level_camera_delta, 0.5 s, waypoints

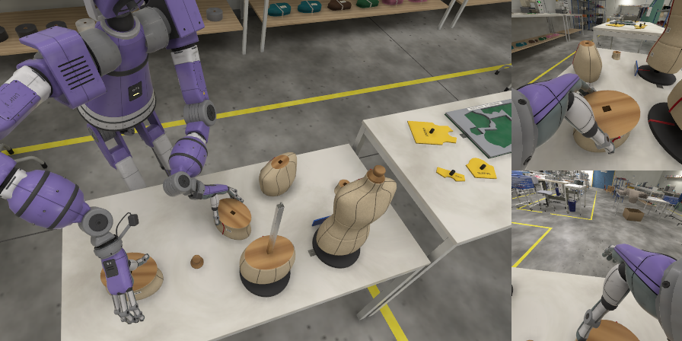R -226 884 304, 42 91 4, 10 0 -99, 96, tips 15 -33 110, 21 126 110, 4 127 112, -13 127 108. L -22 996 618, 45 82 -36, -62 0 -78, 96, tips 15 15 122, 21 -106 124, 4 -97 125, -12 -95 121. Base. Camera 1788, 6 78 63, 100 -7 0

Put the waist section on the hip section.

R500500500500500500500t500499500i500501500m500500500r500500500 L500483499500500500487t501458505i499525505m500516499r500503500 B500500500
